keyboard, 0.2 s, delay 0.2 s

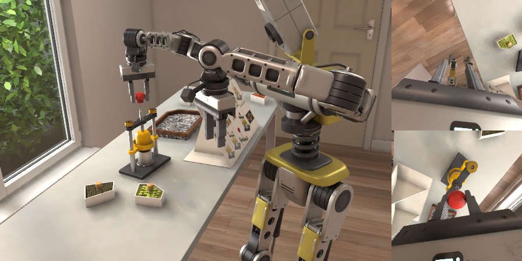R -209 481 1403, 0 100 0, -95 0 -31, 39. L 35 436 951, 0 100 0, -49 0 87, 43. Base. Camera 1633, -1 40 92, 100 3 0

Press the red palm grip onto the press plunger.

R> f2 x10
